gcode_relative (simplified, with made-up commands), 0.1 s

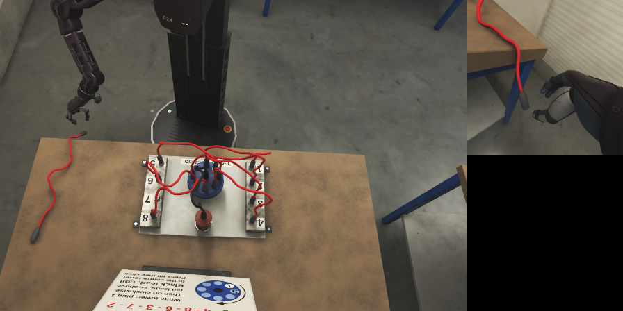R 398 -344 783, 24 11 -96, 63 -77 7, 34, tips 12 16 104, 20 62 105, 5 63 105, -8 35 51, -18 34 47. Base. Camera 981 387 2069, -44 -6 -90, -29 95 8

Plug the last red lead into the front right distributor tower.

G91 G1 X-2.1 Y-2.0 Z14.0 A0.0 B0.0 C0.0 S34.6
